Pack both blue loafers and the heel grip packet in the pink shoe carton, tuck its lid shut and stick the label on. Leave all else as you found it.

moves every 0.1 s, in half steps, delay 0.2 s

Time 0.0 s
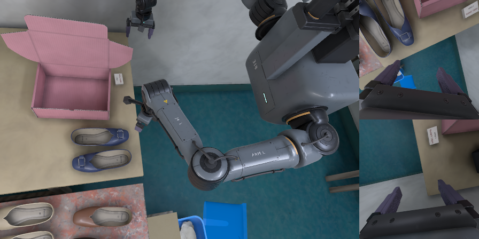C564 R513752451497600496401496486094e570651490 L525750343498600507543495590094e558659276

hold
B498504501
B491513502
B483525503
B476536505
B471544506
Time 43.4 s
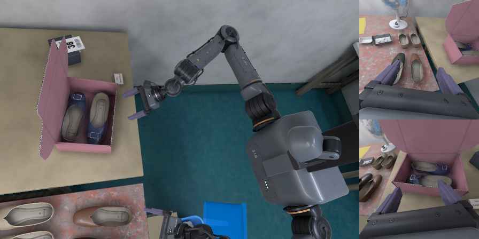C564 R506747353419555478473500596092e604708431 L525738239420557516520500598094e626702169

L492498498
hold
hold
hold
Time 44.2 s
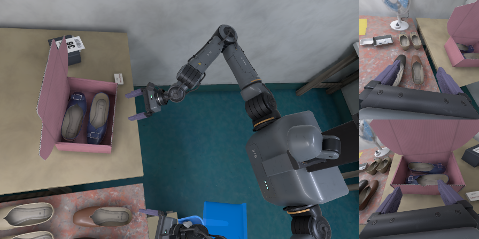C564 R508748354418554484481500598092e603707431 L522738240420557516520500598094e625702170

B526463444
B525465447
B520473459
B512485476
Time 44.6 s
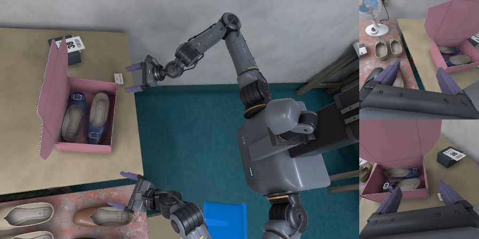C564 R503747395416554499498500600092e612707454 L498737281424557530536500593094e586702193

hold
hold
hold
R500500502500502500500
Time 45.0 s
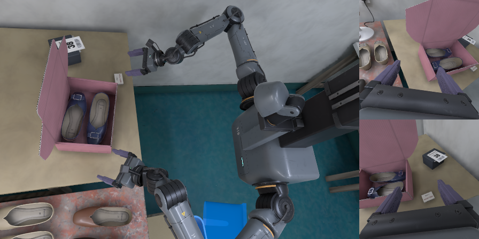C564 R503747405416554502502500600092e614707459 L493737291425557533540500592094e577702200

hold
hold
hold
R502508500
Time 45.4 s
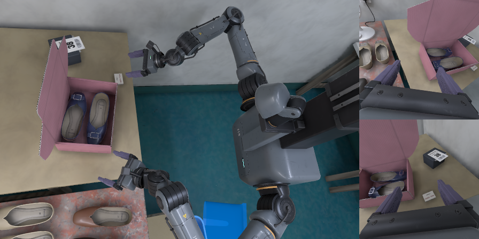C564 R504747404416554503503500600092e614707458 L494737290425557533540500592094e578702199

R499514504500498500500
R500524508500494498500
R502534511500492498500
R501542513500492498500
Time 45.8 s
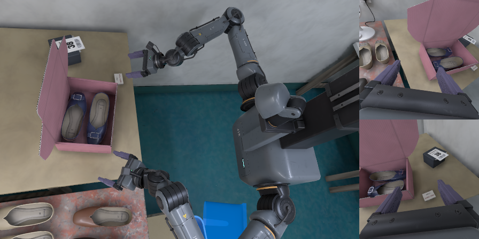C564 R504750405416555501501500600092e615708459 L494737290425557533540500592094e578702199

R501546515500490498500
R500550516498488498500
R500554516499488496496
R501556515501490496500
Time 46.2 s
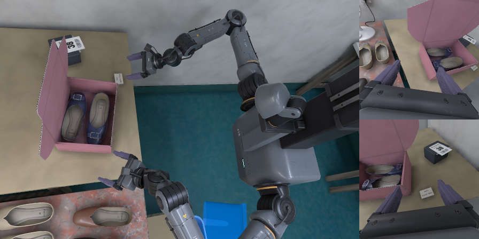C564 R504761408418556495493500600092e620711460 L494737290425557533540500592094e578702199

R501554515500490498495
R503552515500488498500
R502550517500490498496
R501544515498492498500
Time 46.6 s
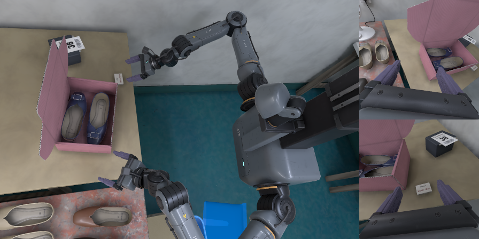C564 R504771411419558489486500599087e622713460 L494737290425557533540500592094e578702199

R502536511498492498500
R500526508500494498500
R501518504500496498500
R500508502
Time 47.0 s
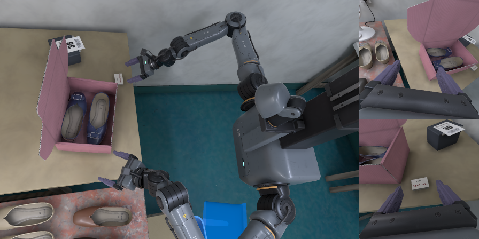C564 R504781414422560484479500598086e622714460 L494737290425557533540500592094e578702199

hold
hold
hold
R493506496
R485514495
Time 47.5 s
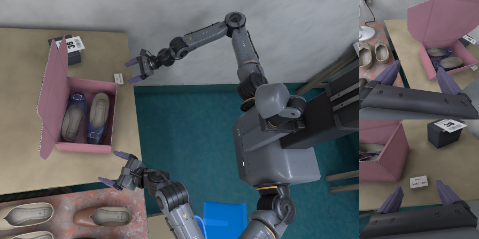C564 R504782415422560483479500598086e622714460 L494737290425557533540500592094e578702199

R473522494
R465528492
R463530490
R465530490
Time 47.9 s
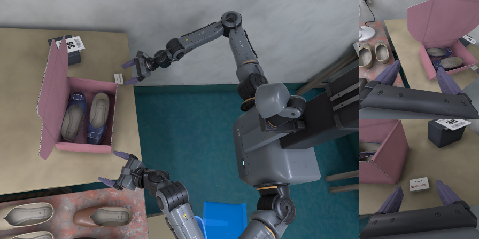C564 R499787413422560483479500598086e614713459 L494737290425557533540500592094e578702199

R471522492
R481516494
R490508498
hold
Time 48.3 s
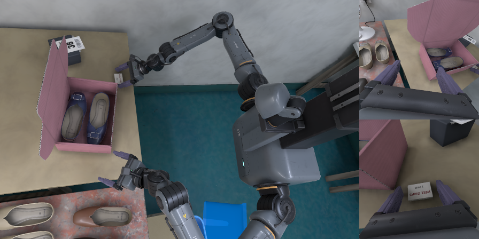C564 R492792411422560483479500598086e606714456 L494737290425557533540500592094e578702199

hold
R500498500500500500468
hold
R500500500
hold
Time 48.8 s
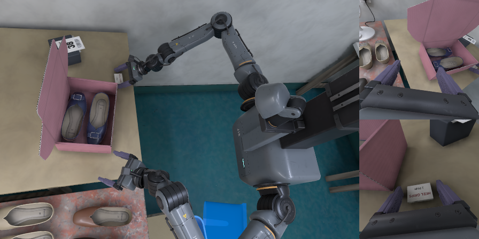C564 R492792411422560483479500598086e605714456 L494737290425557533540500592094e578702199

hold
hold
hold
hold
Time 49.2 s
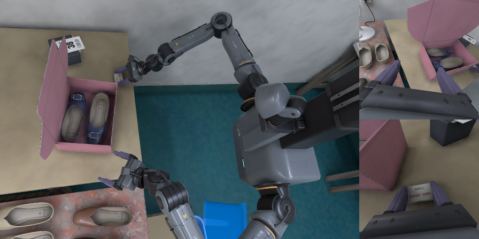C564 R492792411422560483479500598058e605714456 L494737290425557533540500592094e578702199

R500494500
R500484500
R500466500
R500448500
R500430502500504498500
R500414502501506496500
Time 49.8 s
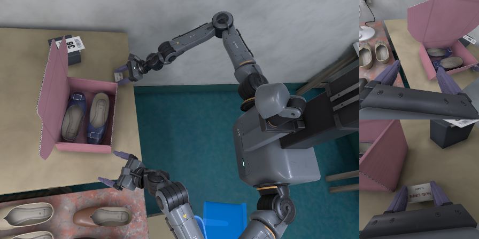C564 R492787411422560483479500598058e608713457 L494737290425557533540500592094e578702199

R498408498501506496500
R496412491501506496500
R490428471501508496500
R482448451501508496500e451466481
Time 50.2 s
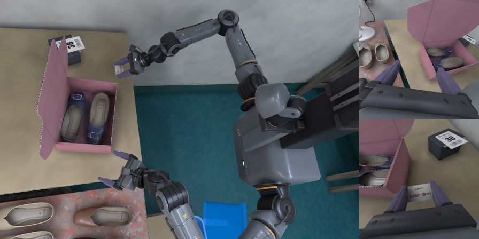C564 R492770411422561486482501598058e611710458 L494737290425557533540500592094e578702199

R473468428501508496500e431464470
R470482413501508496500e415466459
R470494405501506496500
R468494405500506498500
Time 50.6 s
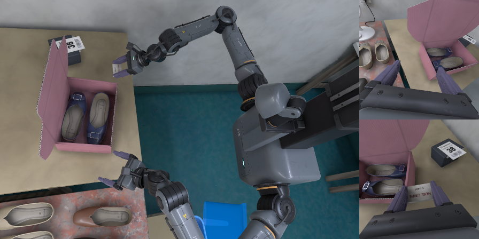C564 R488758399424564491489501599058e596702451 L494737290425557533540500592094e578702199

R470494405501508496500
R470492405501508496500
R468494405500508498500
R469494407500506498500e429474413
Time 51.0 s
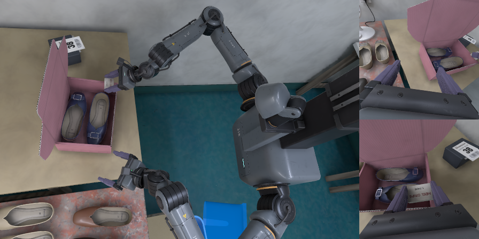C564 R482756380425566495493500600058e581698441 L494737290425557533540500592094e578702199

R474494414501506496500
R477494427501506496500
R483496447
R490498469500502500500
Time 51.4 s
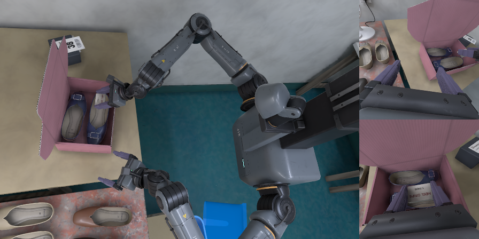C564 R475755360426567499499500600058e566693422 L494737290425557533540500592094e578702199

R495500487
R499500496
hold
hold
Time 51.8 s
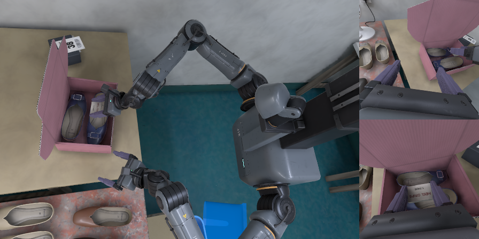C564 R472755351427568500501500600058e561693414 L494737290425557533540500592094e578702199

R487508495500500498500
R472518488
R453528479499500496500
R441538472499500494500
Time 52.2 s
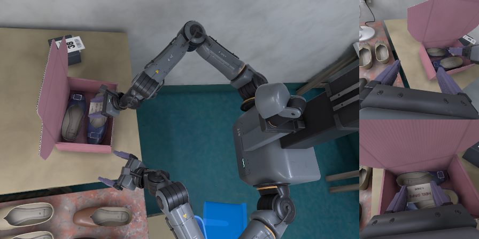C564 R469757350427569501501500600058e559694411 L494737290425557533540500592094e578702199

R435548469500500492500
R435554471500500492500
R447564480499500494500
R461572491499500494500
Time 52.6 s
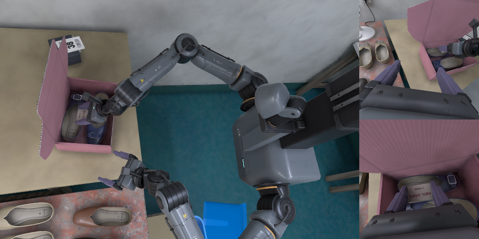C564 R455767344432573500501500600058e553700396 L494737290425557533540500592094e578702199

R474572498501500494500
R484564500501500496500
R490548500
R496534499
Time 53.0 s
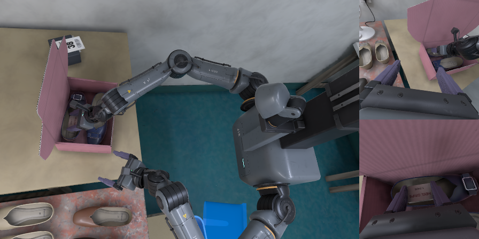C564 R449780342435576501501500600058e551707388 L494737290425557533540500592094e578702199

R500522500
R500514500500500500513
R500506500
hold
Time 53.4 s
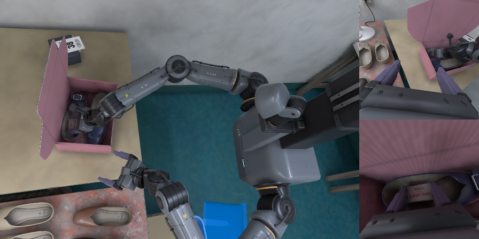C564 R448787342435576501501500600058e550712385 L494737290425557533540500592094e578702199

hold
hold
hold
hold
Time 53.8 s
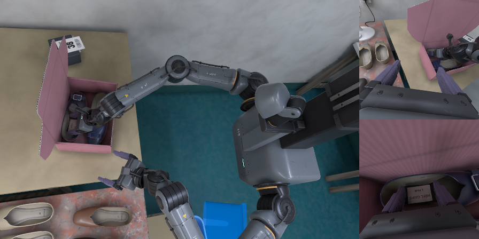C564 R448788343435576501501500600071e550713385 L494737290425557533540500592094e578702199

hold
R504492499 L496500501
R508482500 L489498502
R510462500 L485498503
R516446503500498500505e503460523 L483498504
R527434506500496502500 L476498505
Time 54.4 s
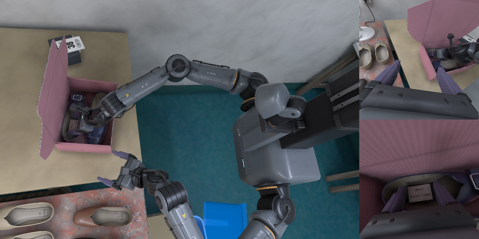C564 R449786342436576500501500600071e550711386 L492737290425557533540500592094e577702200

R540428513499494504515 L468498507
R551428518499490506500 L463496508
R554430524499486506522 L461496508
R548436535499486506500 L457496509
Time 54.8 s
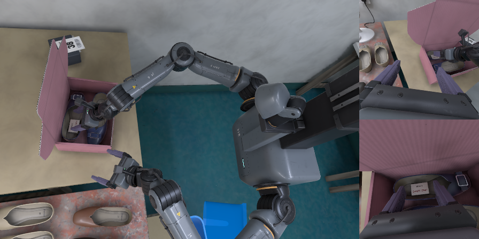C564 R455772344434575498498501600071e553702396 L487737291425557533540500592094e575702203

R538442551498486508500 L453496510
R522450568496486507500 L451494510500502500500
R507458581496486507500 L453494510
R499464590498486508500e555496576 L453494510
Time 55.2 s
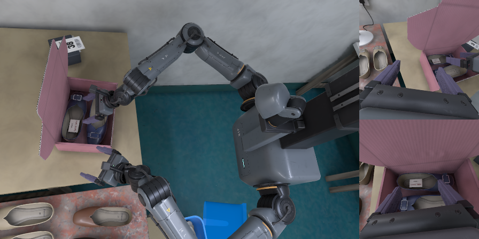C564 R466757352430571491488501599093e561695415 L477736293425557533540500592094e571702208

R496464593498486508500 L455494508
R495466595499488506500 L457496509500500498500
R494466593499488506500 L457496509
R486466589498488508500 L457494507
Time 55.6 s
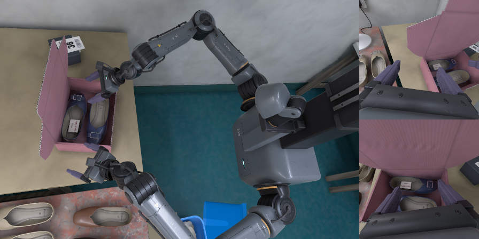C564 R466748374428566481476502597093e576695435 L466735295426558534541500591094e566701218

R477466587496488507500 L461496508
R465468582498488508500 L462496506
R454468578499490506500 L464496506
R452472567499492506500 L472496504
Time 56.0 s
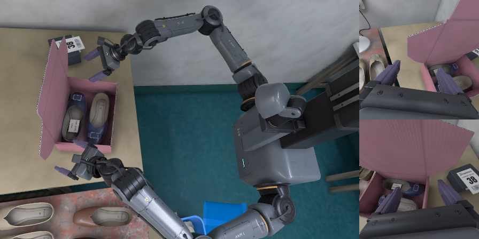C564 R462740393426562473467502594093e583697442 L456734297426558534541499591094e563700226

R455476556499492506500 L481498504
R467484540 L487500501
R480490524500498502500 L489500502
R491496512
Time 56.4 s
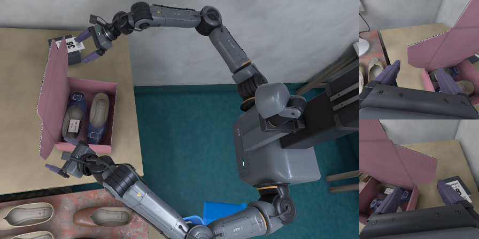C564 R452734408426559468461501592093e579696438 L451733298426558534541499591094e562700231

hold
hold
L500500500
R498500500 L498500502
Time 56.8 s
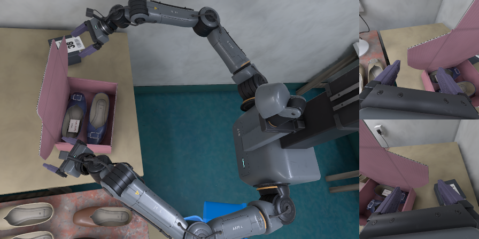C564 R450733410426558467460501592093e578696438 L450733298426558534541499591094e561700232

R489500494500498500500 L486500507500502500500
R476502487 L475502513
R460502477500496500500 L463502518500502500500
R451500471500494500500 L460502524500502500500
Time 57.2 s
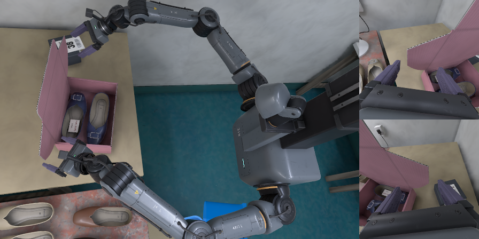C564 R449734409426558466459501591093e575696435 L448733299426558534542499591094e560699236

R461500471 L474500525500502500500
R481502473500498500500 L495500521
R511502480500500500500 L518502518500498500500
R533502483500502500500e531492536 L535502518500494500500
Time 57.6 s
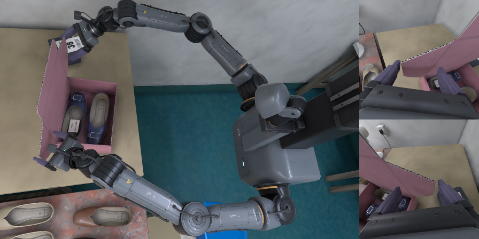C564 R440734403427559464456501590093e567696426 L441733305427558536543499590094e559699247

R548500478500506500500 L546500524500492500500
R552500469500510500496 L548500533500492500494
R548500459500514500500 L542498540500490500500
R542502460500518498478 L537502537500484500477
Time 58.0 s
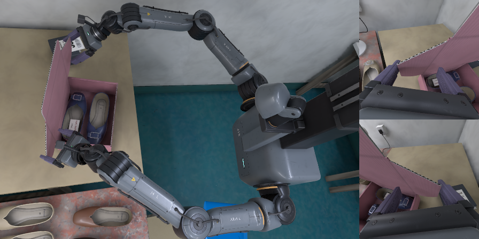C564 R446734401426559467460501592094e573695432 L447734306425559531537500593094e560699241

R533500464500522500500 L533502538500480500500
R525500469500526500460 L527502537500476498460
R518500473500528498468 L519504533500472498471
R511498476500530500460 L512502527500470498461
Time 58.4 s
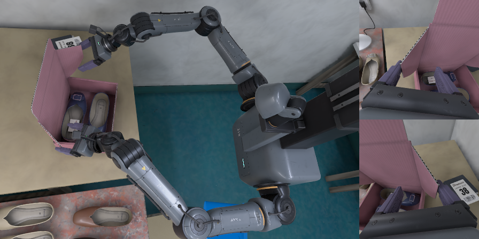C564 R455734393422558478474500596078e579694438 L455733313421558520525500597075e559699243

R507498479500530500471 L507500522498472500500
R504498482502528500475 L502500517498474500478
R501498488502522500500 L502500511500478500500
R500498492500516500500 L501498506500484500500
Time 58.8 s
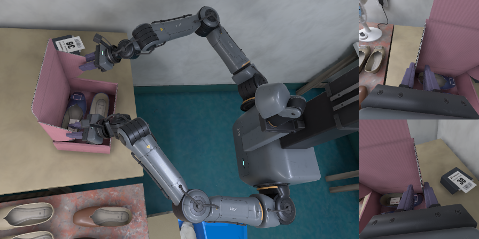C564 R458734388419559498498500600014e574692432 L458734319419559501501500600015e559697261

L501498504500490500500
hold
hold
R500500500500500500490 L500500500500500500490
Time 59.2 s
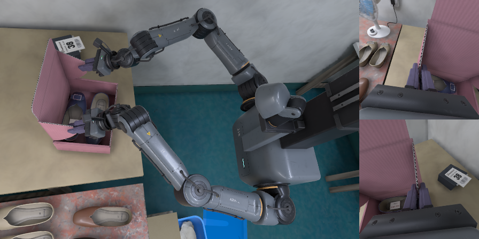C564 R458734386419559506508500600010e572691430 L458733320419559493491500600010e560697266

hold
hold
hold
hold
hold
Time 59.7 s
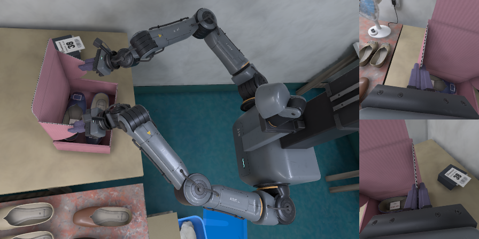C564 R458734387419559506508500600007e572691430 L458733320419559492491500600003e560697267

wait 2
R506504499501500504500 L506504499501500506500
R513508499500500510500 L512508501499500512500
R521516498500500518500 L520514500500500518500
R529522498500500527500e529520537 L527520500501500525500
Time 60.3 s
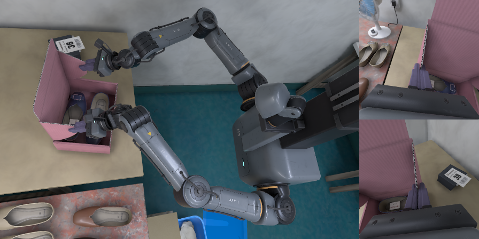C564 R459734387418556507508500600006e572691430 L459734320418556492491500600002e560698265

R533526499501500531500e534526540 L531526499499500531500
R533530499501500531500 L533530499501500531500
R531532499499498531500 L531532501501500531500
R529532498499498531500 L529532500500500529500
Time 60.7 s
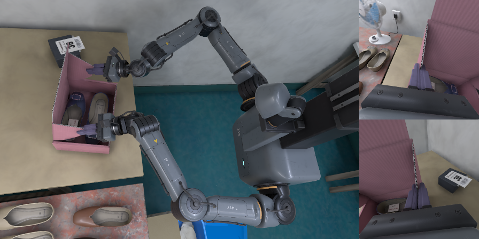C564 R465739386408538507508501600006e579696438 L465739320408538492491498600003e558702255

R525532497500498529500 L524532501501500525500
R521532498501500525500 L520532500499500522500
R521532498501500525500 L518532500500500520500
R518534500501500525500e472540477 L518534500500500520500
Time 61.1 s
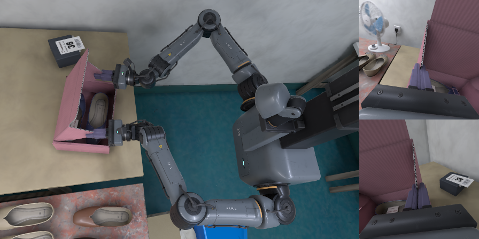C564 R471745386401516507507503600006e584704444 L471746320401514493492495600002e558704251

R516534502501500525500e467552472 L518534500500500520500
R514530501502500521500e469548473 L514528501501500515500
R510520500501500515500e478534479 L508520502500500508500
R504512499e488520489 L504512501
